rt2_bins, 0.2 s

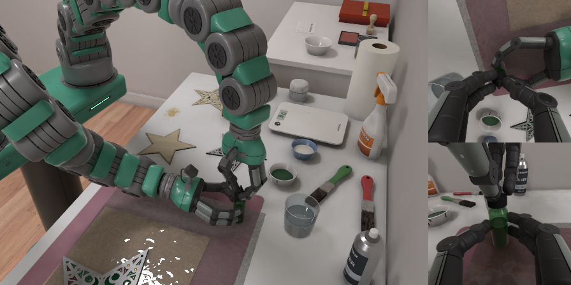R 726 -51 42, 96 24 -17, 24 -97 0, 20, tips 0 -20 145, 12 17 146, -12 18 146. L 732 -49 101, 0 -2 -100, -99 11 0, 7, tips 0 12 144, 12 -12 146, -12 -13 147. Camera 964 -598 678, -38 70 -61, 88 48 0

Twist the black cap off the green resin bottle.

0 128 128 128 128 128 128 245 128 128 128 128 128 128 128 128 128 128 128 128 129 130 210 255 128 127 127 128 129 127 128 129 127
